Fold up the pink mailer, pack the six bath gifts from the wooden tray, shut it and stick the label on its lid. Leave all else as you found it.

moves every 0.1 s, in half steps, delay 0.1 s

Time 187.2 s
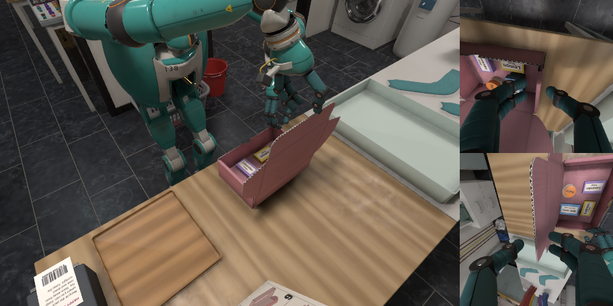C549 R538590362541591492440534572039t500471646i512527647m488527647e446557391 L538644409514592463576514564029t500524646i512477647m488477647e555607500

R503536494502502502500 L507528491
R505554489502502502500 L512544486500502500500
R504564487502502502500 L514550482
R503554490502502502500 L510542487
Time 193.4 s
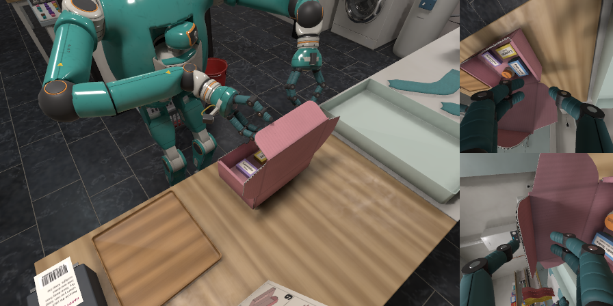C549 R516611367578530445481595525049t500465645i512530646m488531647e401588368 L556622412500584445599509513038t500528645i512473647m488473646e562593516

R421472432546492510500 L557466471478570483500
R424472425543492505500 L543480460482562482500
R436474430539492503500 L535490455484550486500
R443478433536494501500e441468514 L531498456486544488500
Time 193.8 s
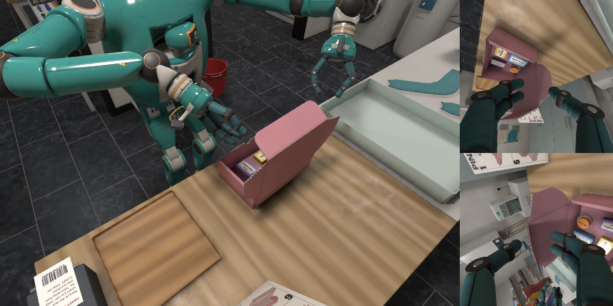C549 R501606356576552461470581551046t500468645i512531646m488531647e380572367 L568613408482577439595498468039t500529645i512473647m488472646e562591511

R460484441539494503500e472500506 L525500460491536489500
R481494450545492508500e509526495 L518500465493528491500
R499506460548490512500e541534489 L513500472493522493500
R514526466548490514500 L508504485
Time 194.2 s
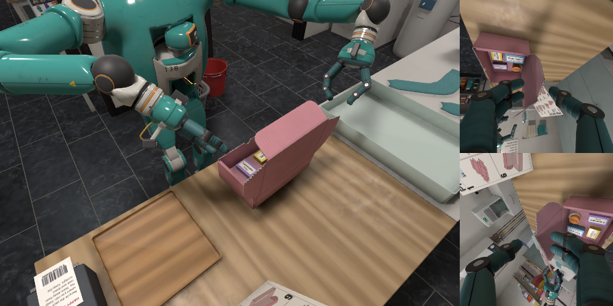C549 R491602341576563485465559573046t500468645i512531646m488531647e373570369 L573612398467573440578485439039t500529645i512473647m488472646e558589497

R526540466546490516500 L503500496498502498500
R526548470541492517500
R523542473530494514500
R514528482517496508500
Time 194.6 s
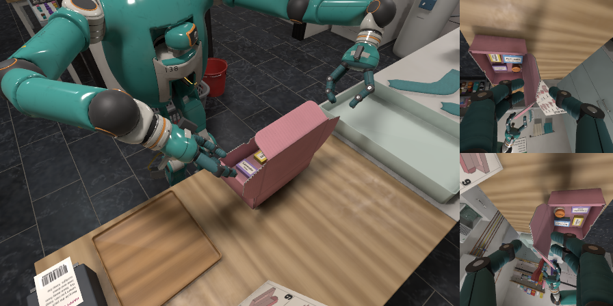C549 R494609335569571512455529585046t500468645i512531646m488531647e392577366 L574612396465573441575483436039t500529645i512473647m488472646e557589493

R505512493506500503500
hold
hold
hold
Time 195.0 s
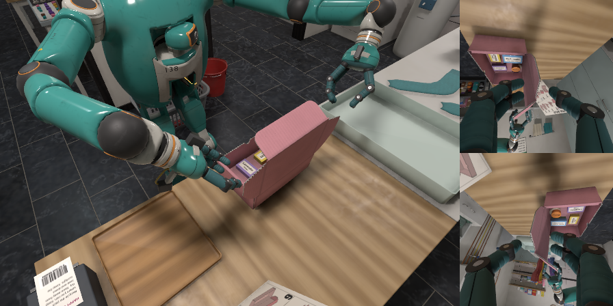C549 R496613333565573522452517586046t500468645i512531646m488531647e400579367 L574612396466573440575483436039t500529645i512473647m488472646e557589493

R500502500500500500500
R500502500
L500502498
hold
hold
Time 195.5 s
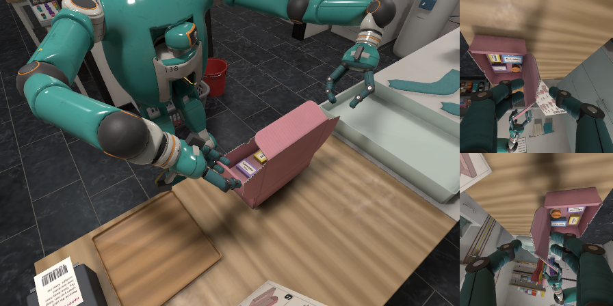C549 R496613333565573522452517586046t500468645i512531646m488531647e400579367 L574612396466573440575483436039t500529645i512473647m488472646e557589493

R508510501t500501500i500499500m500498500 L493514491502500502500
R519518504t500503500i500498500 L487530477
R531530504502498502500t500510498i500492499m500492498 L482544466502498502500
R539536505504498503500t500502500i500498500m500497500 L479548462502498504500
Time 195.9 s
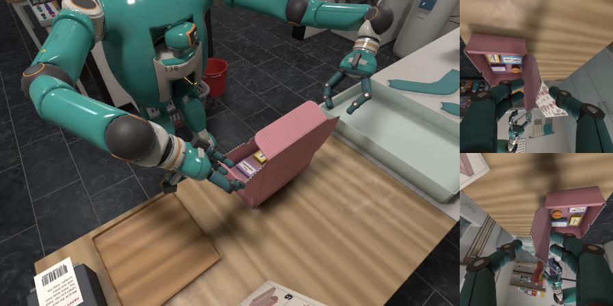C549 R499616333565573522452517586043t500469645i512530646m488529647e402580367 L572617393465573441575484436039t500529645i512473647m488472646e556590491

R541538509t500510498i500492499m500491498 L484540470502498504500
R535532508t500497501i500502501m500502501 L491524481502498500500
R525524505500500502500 L495510491
R516516502
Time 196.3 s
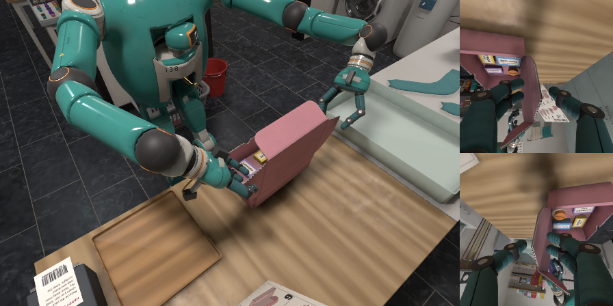C549 R507624335563573524451514586033t500475645i512525646m488524646e412583369 L569624387465574442576487436039t500529645i512473647m488472646e553593485

R508506501500500500500
hold
hold
hold
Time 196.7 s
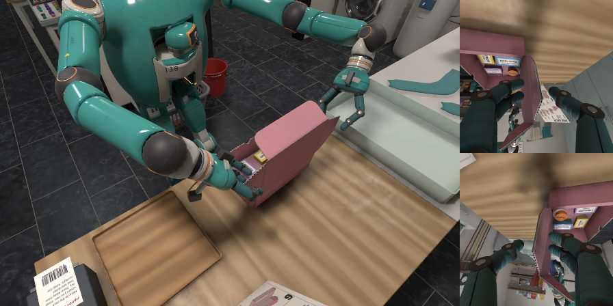C549 R508625335563574525451514586039t500471645i512528647m488527647e415584370 L569624387465574442576486437039t500529645i512473647m488472646e553593485

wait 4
Rt500505500i500494500m500495500 Lt500496500i500505500m500505500
R502502500
Rm500494500 Li500505500
Rt500505500i500494500m500494500 Lt500496500i500505500m500505500
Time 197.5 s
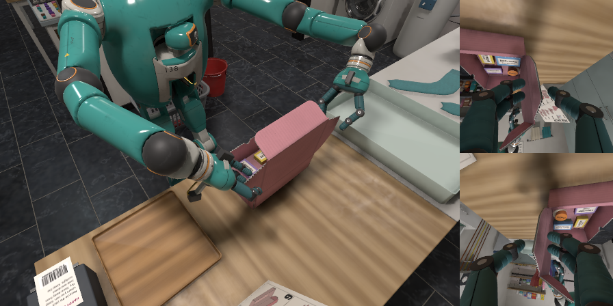C549 R508626335563574524451514586033t500474645i512524647m488524647e415584370 L569624387465573442576486437033t500526645i512476647m488475646e553593485

Rt500505500i500494500m500494500 Lt500496500i500505500m500505500
Ri500494500m500494500 Li500505500
Rt500505500i500494500m500494500 Lt500496500i500505500m500505500
Rt500504500i500494500m500494500 Lt500496500i500505500m500505500
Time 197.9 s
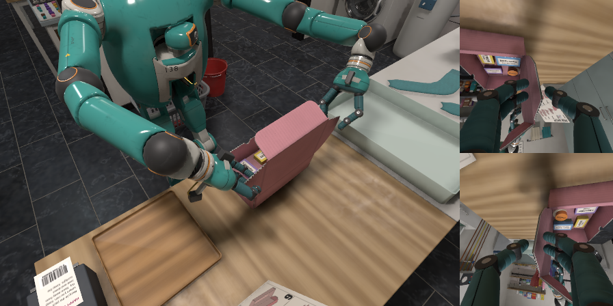C549 R509626335563574524451514586021t500480645i512518647m488518647e415584370 L569624387465573442576486437024t500522645i512481647m488481646e553593485

Rt500504501i500494500m500494500 Li500505500
Rt500504500i500494499m500494499 Lt500496501i500505500m500505500
Rt500505500i500494500m500494500 Lt500496501i500505500m500505500
Rt500506500i500494500m500494500 Lt500496500i500505500m500505500
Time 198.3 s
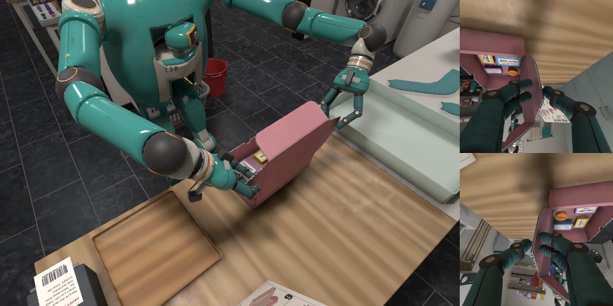C549 R509626335563574524451514586010t500484646i512512647m488511647e415584370 L569624387465573442576486437014t500518645i512486647m488485646e553593485

Rt500505500i500494500m500495500 Lt500495500i500505500m500505500
Rt500505500m500496500 Lt500494500i500505500m500505500
Rt500505498i500495498m500496498 Li500505500m500505500
Rt500514493i500489494m500489494 Lt500500499i500504500m500505500
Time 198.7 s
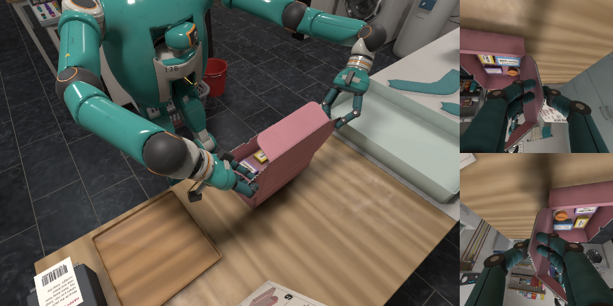C549 R509626335563574524451514586002t500489646i512507648m488507647e415584370 L569624387465573442576486437004t500513646i512492647m488491647e553593485

Rt500522487i500482490m500483490 Lt500491496i500507497m500505498
R500500500t500523486i500481489m500482490 Lt500482491i500513493m500511494
Rt500523487i500481490m500482491 Lt500475486i500518490m500515491
Lt500477487
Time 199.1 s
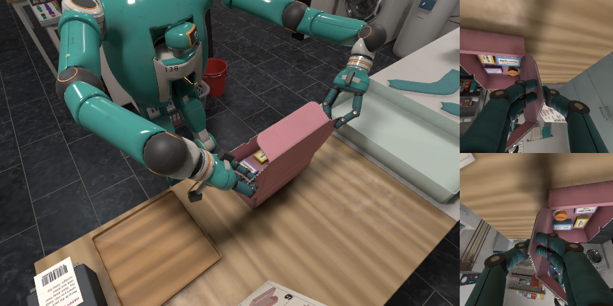C549 R509626335563574525450514586000t500491645i512506646m488505646e415584370 L569624387465574442576486437000t500511645i512494647m488494646e553593485

Lt500477487i500518490m500516491
L500502500m500516492
R500502500
R502502500 L500502498
R500502502500506500500 L500502500500494500500
R495500505500516500500 L497502504500484500500
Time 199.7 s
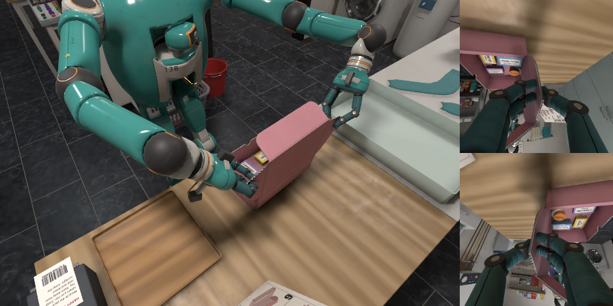C549 R509626335563574525451514586000t500491645i512506646m488505646e415584370 L569624387465573442576487437000t500509645i512494646m488495645e553593485

R490500513500528502500e433492484 L489502511502472500500
R486502520500542502500e421480484 L484502516502458500500
R485502526502550502500 L478502517502448502500
R486504534508554503500 L470504518505446507500
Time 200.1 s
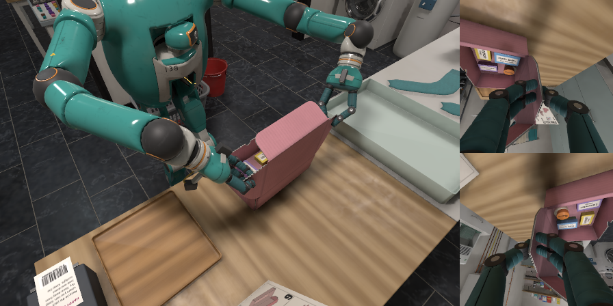C549 R507625337566574511469514594000t500491645i512505646m488506646e403582368 L567624388478574437587487453000t500509645i512495646m488494646e556597495

R490504536512554502500 L468504516503446510500
R492506535510552497500 L465506513497448510500
R493508537509550491500e473502497 L465508511491450509500
R495512541508550485500e478538499 L461510509487450510500e500522518
